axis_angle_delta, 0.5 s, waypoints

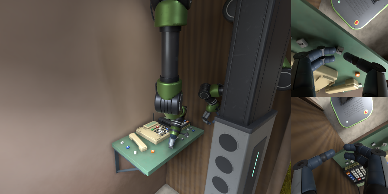R 153 -255 928, 0 0 -100, 36 93 0, 18, tips 0 -18 130, 12 17 131, -12 17 130. L 250 9 809, 17 6 -98, -59 81 -5, 17, tips 0 17 129, 12 -17 131, -12 -17 130. Base. Camera -318 615 1392, 77 -56 -30, -59 -81 0

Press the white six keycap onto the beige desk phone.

right position: 0.0 0.0 0.0; gripper: 1.9; thumb: 0.0 -0.1 0.1; index: 0.0 0.0 0.0; middle: 0.0 -0.1 0.0
left position: 0.1 0.0 -0.3; rotation: -0.96 -0.13 -0.26 0.1; gripper: 0.1; thumb: 0.0 -0.6 0.0; index: 0.0 0.6 0.0; middle: 0.0 0.9 0.0
base: 0.0 0.0 0.0
